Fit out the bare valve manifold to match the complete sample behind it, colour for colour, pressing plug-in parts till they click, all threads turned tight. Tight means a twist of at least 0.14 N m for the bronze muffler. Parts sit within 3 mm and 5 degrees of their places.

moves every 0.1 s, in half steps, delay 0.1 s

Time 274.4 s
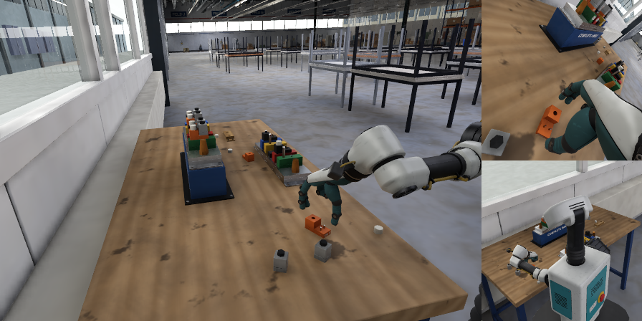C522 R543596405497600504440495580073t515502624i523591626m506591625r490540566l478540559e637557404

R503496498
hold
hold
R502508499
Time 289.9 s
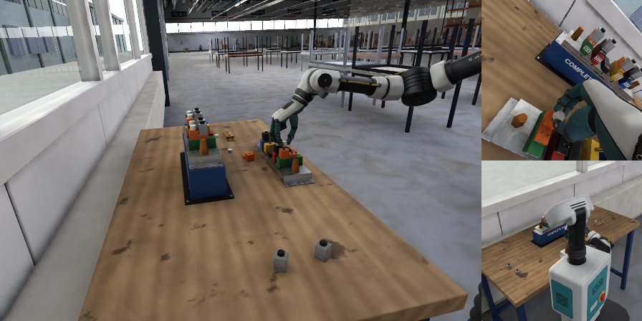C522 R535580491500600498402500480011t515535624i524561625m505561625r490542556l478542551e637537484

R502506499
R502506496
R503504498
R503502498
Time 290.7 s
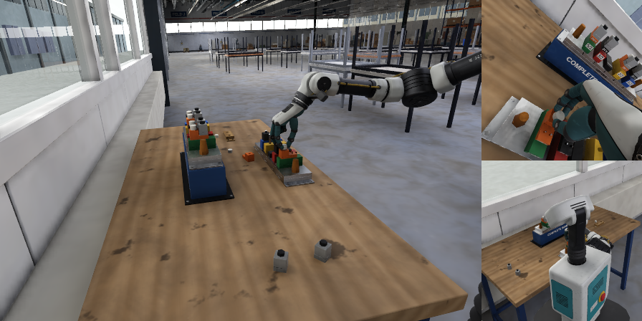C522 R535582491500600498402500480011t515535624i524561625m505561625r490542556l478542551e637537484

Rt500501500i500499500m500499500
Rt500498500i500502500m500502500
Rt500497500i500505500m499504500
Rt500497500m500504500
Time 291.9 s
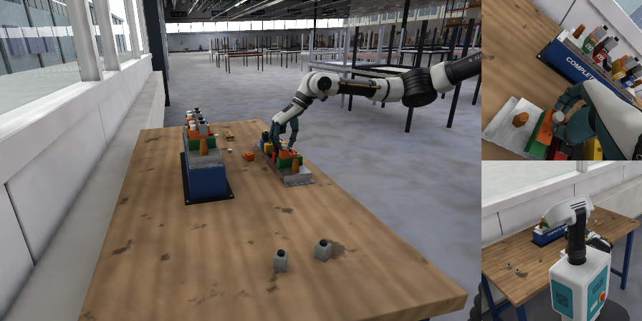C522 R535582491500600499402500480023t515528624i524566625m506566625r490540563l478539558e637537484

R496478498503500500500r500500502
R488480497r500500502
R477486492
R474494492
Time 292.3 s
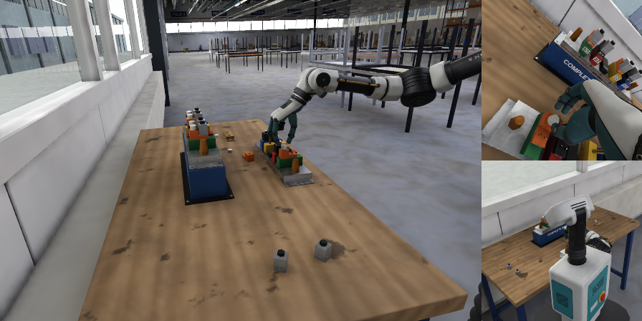C522 R533579491500600500402500480023t515528624i524566625m506566625r490541565l478539559e636537483

R481498491
R492502496
R500506497
R503510500
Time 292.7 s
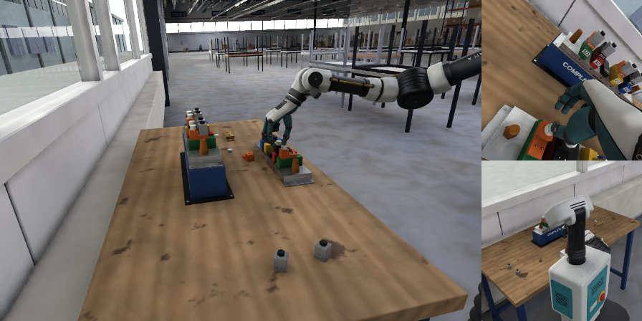C522 R529579490500600500402500480023t515528624i524566625m506566625r490541566l478539559e630537477

R504514499
R504520499
R503526498t499499500
R502530499
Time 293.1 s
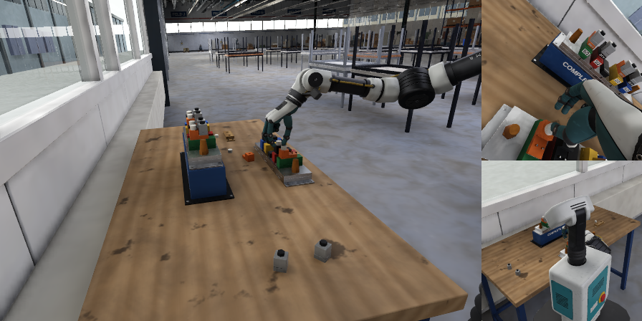C522 R529580490500600500402500480023t516528624i524566625m506566625r490541566l478539559e630537476

hold
R503524498t499498501
R502514496
R500504497
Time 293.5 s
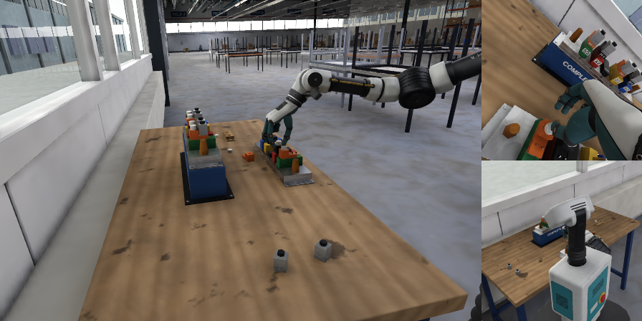C522 R529580490500600500402500480022t516529624i524566625m506566625r490541566l478539559e629536475

R500496497t498497501
R502492496t498497501
R505492496
hold
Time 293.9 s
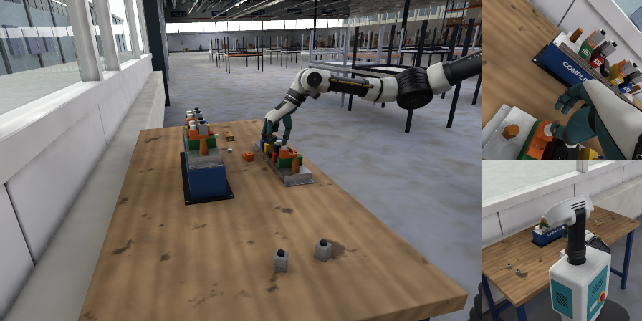C522 R529579490501600500402501480025t515526625i524566625m506566625r490541566l478539559e629537476

Rt500501500
hold
Rt501502499
hold
R503486498t501492500i500509500m500509500
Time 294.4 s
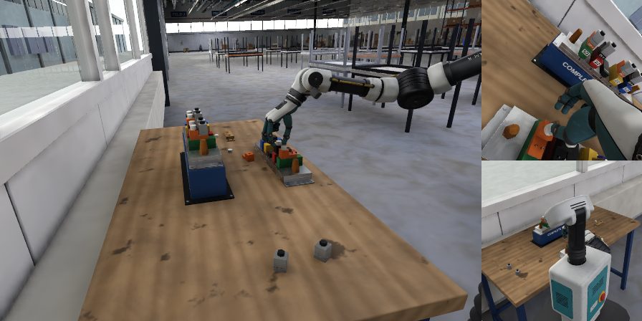C522 R529579490500600500402500480024t515527624i524566625m506566625r490541566l478539559e630537477

R504468495
R505458474500506500500
R509464441500514500500
R512478409500522500500
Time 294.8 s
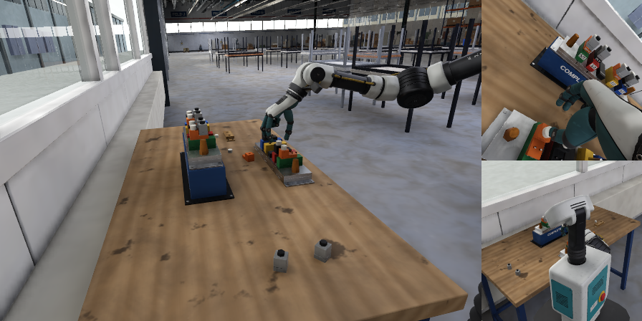C522 R529574487500600500402500482040t515519625i524575625m506575625r490541566l478539559e631536478

R513490393500526500500
R513498386500528500500
R512504384500528500500
R513508383500528500500
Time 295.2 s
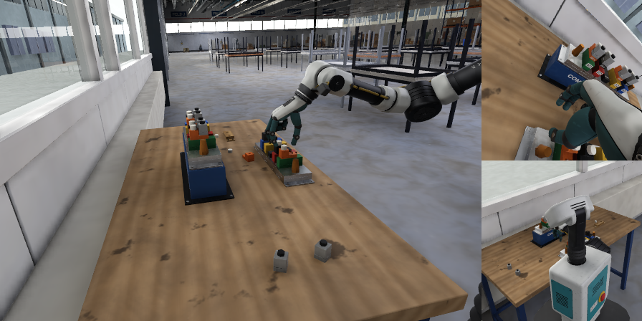C522 R532573466500600500400500500041t515519625i524575625m506575625r490541566l478539559e633545471

R512508384500528500500
R512510384500528500500
R511512387500528500500
R514514388502528499500
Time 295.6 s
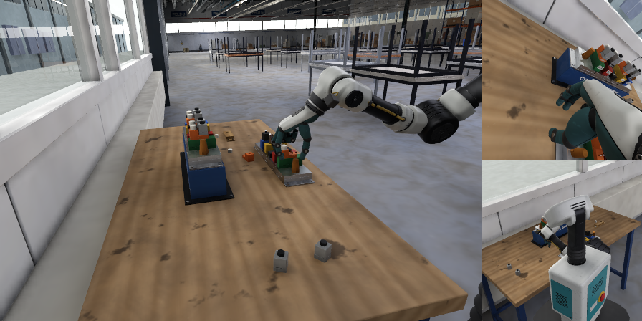C522 R533575444500600500402500520041t515519625i524575625m506575625r490541566l478539559e632556451

R514514388502528499500
R514516388502528499500
R513518389500528500500
R513520386500528500500
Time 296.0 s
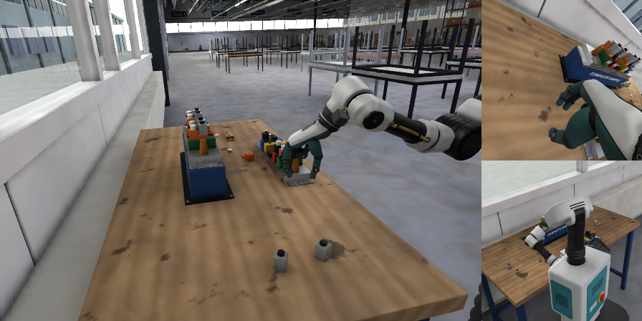C522 R536579421500600500408500539041t515519625i524575625m506575625r490541566l478539559e633559427

R513522389501526502500
R513522389501526502500
R514526391500528500500
R513526396500526500500
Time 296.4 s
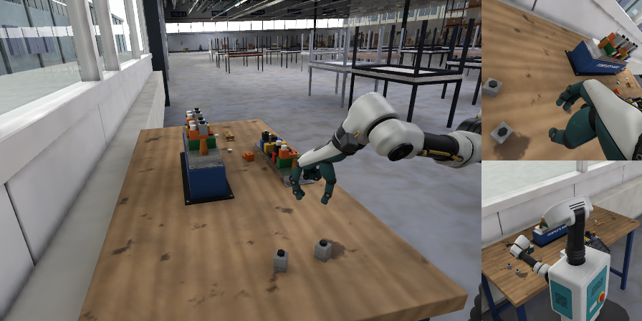C522 R538584399500600500417500555041t515519625i524575625m506575625r490541566l478539559e634556407

R512530404500524500500
R510532426500518500500
R507534455500510500500
R504526482500504500500
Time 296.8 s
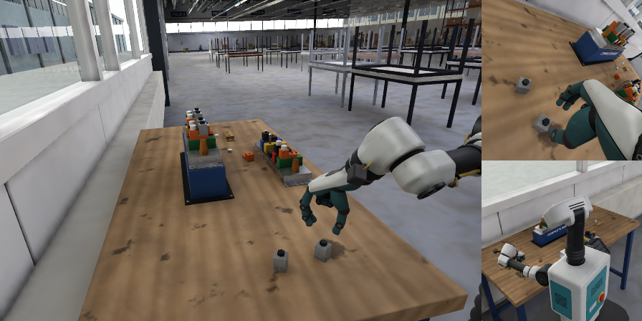C522 R539591382500600501426500567041t515519625i524575625m506575625r490541566l478539559e634548394

R504512495
hold
hold
hold
R502508499498500501500
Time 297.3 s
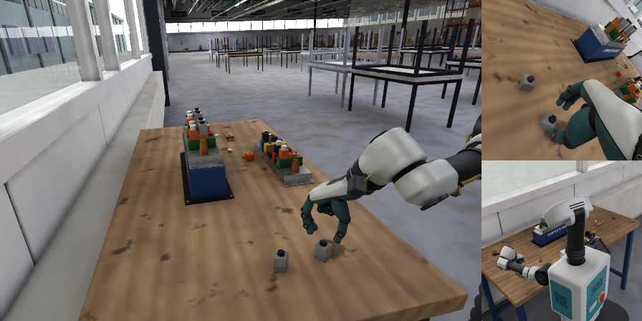C522 R540594381500600500426500568041t515519625i524575625m506575625r490541566l478539559e633547393

R502518499
R502528499
R502530499
R502526499
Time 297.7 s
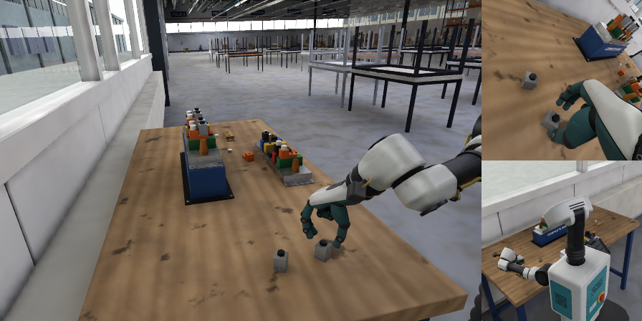C522 R539597381500600500426500568041t515519625i524575625m506575625r490541566l478539559e633547393

R503518500
hold
R504500499
hold
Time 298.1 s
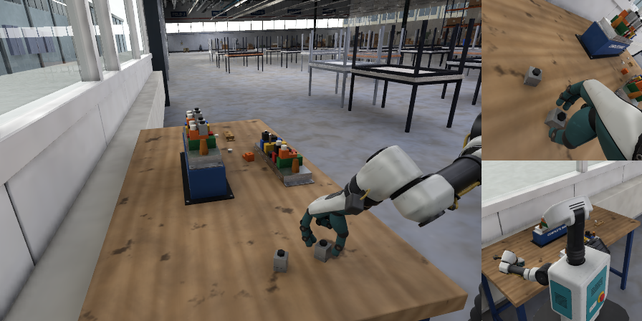C522 R539602381500600500426500568041t515519625i524575625m506575625r490541566l478539559e633547394

hold
hold
R502496499t500513500i500488500m500488500
hold
Rt500513500i499487500m500488500
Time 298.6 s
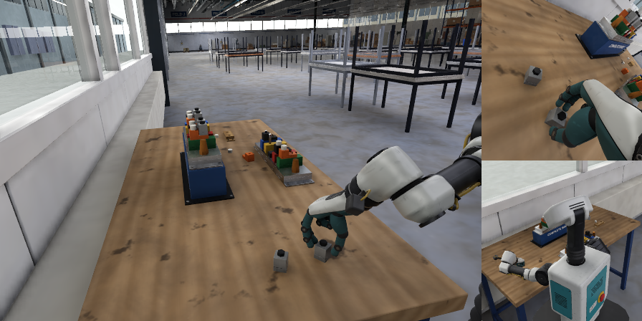C522 R539602381500600500426500568029t515525625i524569626m506569625r490541566l478539559e633548394

Rt500507498i499497499m500498499
Rt502521493i498492497m500493496r500500498l501500498
Rt504533486i498486494m499487493r500500497
Rt504534485i498483494m499484493l501500497
R502492499t504534485i497480493m499482492r500500497
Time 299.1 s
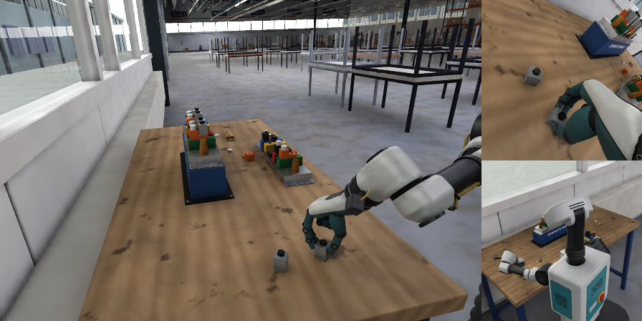C522 R539602381500600500426500568022t515529625i524566626m506566625r490541565l479539558e633547394

R502482503500502500500r500500497l500500498
R503468510l500500498
R503456530501504502500r500500497l500501498
R502450560501508502500
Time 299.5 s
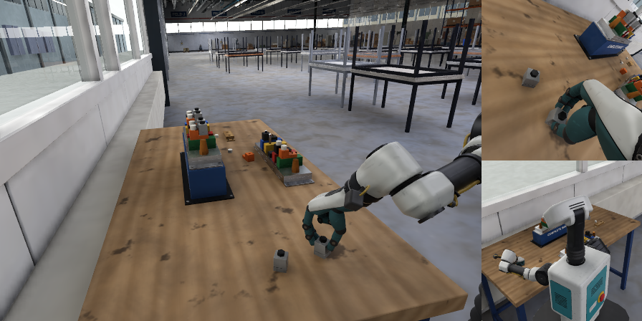C522 R539599382500600500427500568021t515530624i523566625m505566625r490540561l479539555e633548394

R501448586500512500500t503533485r500501497l500501498
R503452602500514500500
R501454606500516500500
R502458608500516500500r499501499l500501498
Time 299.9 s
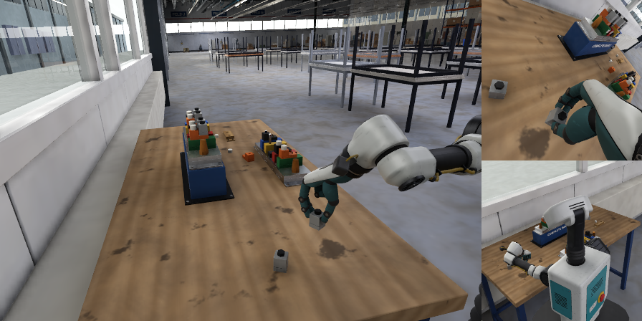C522 R539590397499600500432500573021t515530624i523566625m505566625r490541558l479541553e634553401

R502458610502516499500
R503462612502516499500
R500464612500516500500r500501499
R501466613500516500500
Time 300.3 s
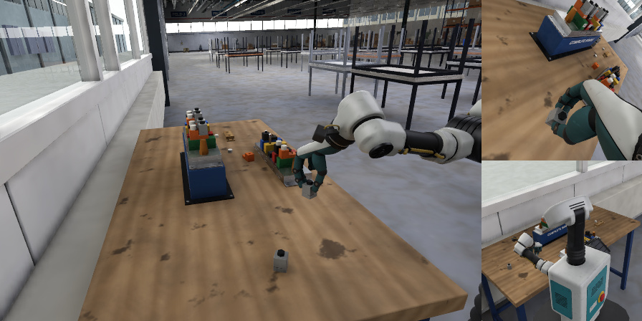C522 R539583419500600500440500580021t515530624i523566625m505566625r490542557l478541551e631555413

R501468613500516500500
R503468612502516499500
R503470612502516499500
R501470613501516502500
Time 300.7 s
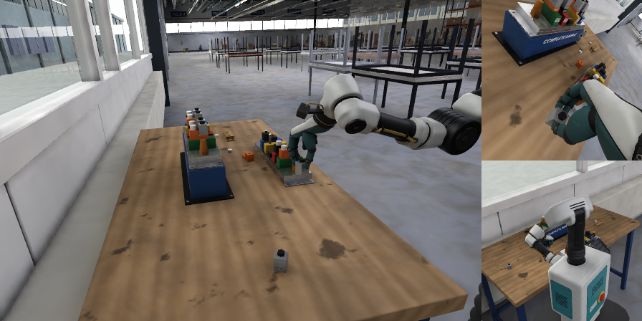C522 R539577442500600499450500586021t515530624i523566625m505566625r490543556l478542551e628555429

R501474613501516502500
R501476613500516500500
R503478615502516499500
R502478618500518500500
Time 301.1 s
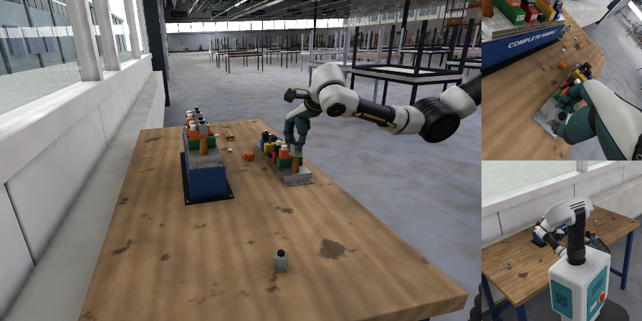C522 R539573465500600500459500591021t515530624i523566625m505566625r490543556l478542551e626551444

R503484615501516502500t502533486
R503488615501516502500
R503500609502516499500
R502510600500516500500
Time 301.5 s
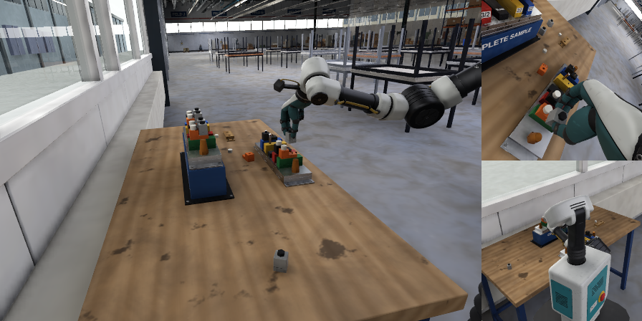C522 R539570488500600500470500595021t514530624i523566625m505566625r490543556l478542551e624545457

R503522578501512502500
R504528546
R504526519
R505514504
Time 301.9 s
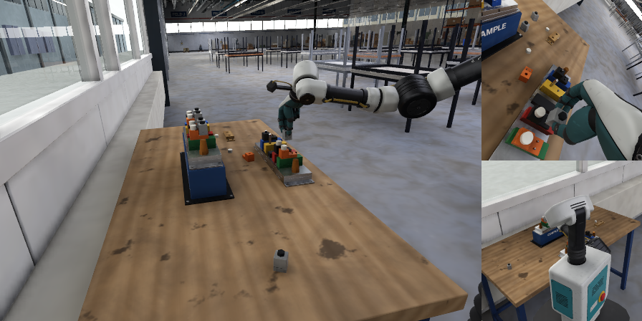C522 R538575505500600500478500598021t514530624i523566625m505566625r490543556l478542551e623540462

hold
hold
hold
R500502497501502502500
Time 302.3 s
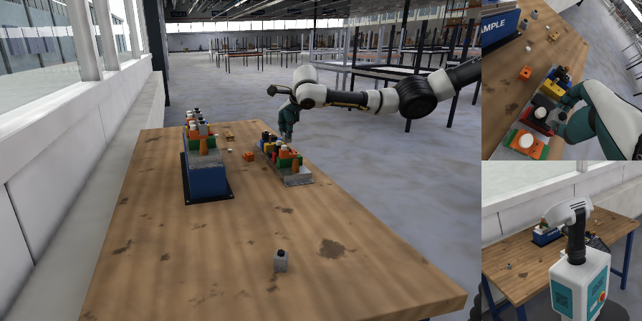C522 R539577505499600500478500598021t514530624i523566625m505566625r490543556l478542551e623540462

R502510496501502504500
R502512496
R503512498
R503508498
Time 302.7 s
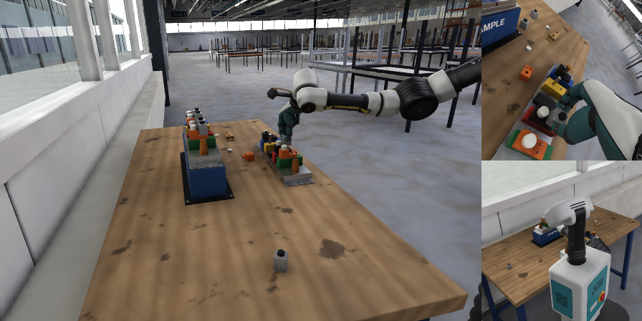C522 R538579505498600501479499598021t514530624i523566625m505566625r490543556l478542551e624541462

R503508498
R504508499
R503510498
R503514498
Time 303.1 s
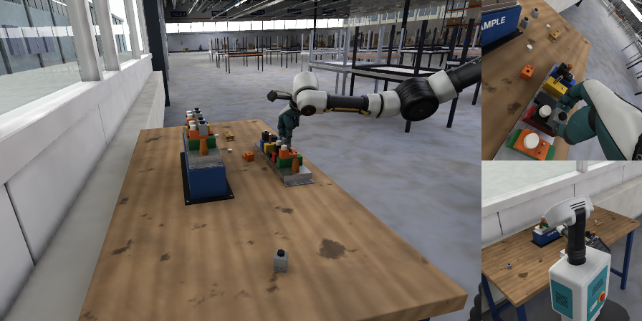C522 R538581505497600501479499598021t514530624i523566625m505566625r490543556l478542551e624542461

R503518498
R504522499
R504526499
hold
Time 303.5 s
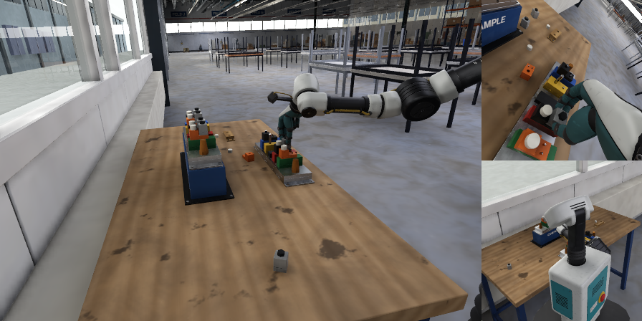C522 R538583505497600501479498598021t514530624i523565625m505565625r490543556l478542551e624542461

hold
R503512498t505534485i499482494m500484494
R503506498
R502502496
R502498496
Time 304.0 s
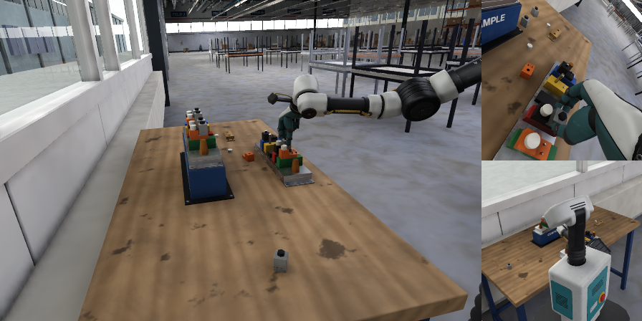C522 R538583505497600501479499598021t514529624i524565625m505565625r490543556l478542551e624542461

R502496496
hold
hold
Rt502518495i498491498m500491497
R503496498t500499500i500499500m500499500
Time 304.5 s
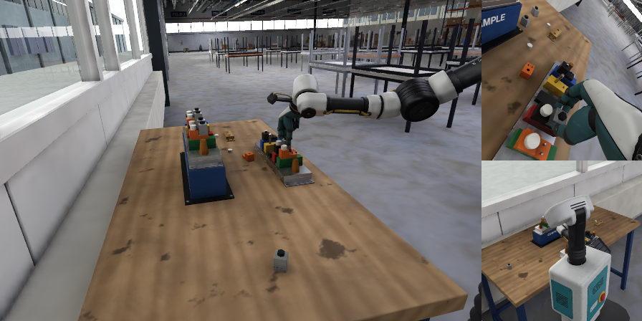C522 R538583505498600501479499598021t514530624i524565625m505566625r490543556l478542551e624542461

R502496499t500498500i500502500m500502500
R502492499t500496500i500504500m500504500
R502476496t500490500i500510500m500510500r500499502l500499501
R503458490t501490500m500509500r500497503l500498505
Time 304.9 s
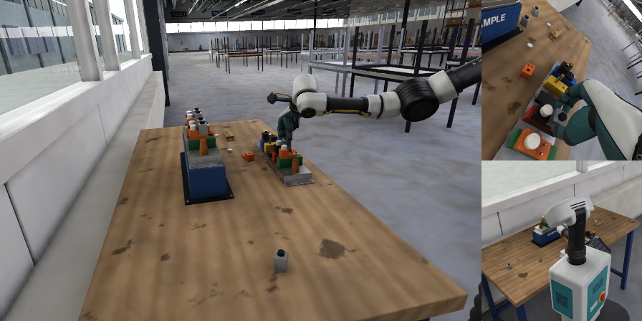C522 R538583505498600501479499598026t514526624i524568626m505568625r490543556l478542551e624542461

R505448466500494500500t501494500i500504500m501504500r500498506l500499504
R505450436500486500500r500499504l501498504
R505466409499478498500t500501500l501499504
R504482395499476498500r500500502l501499504
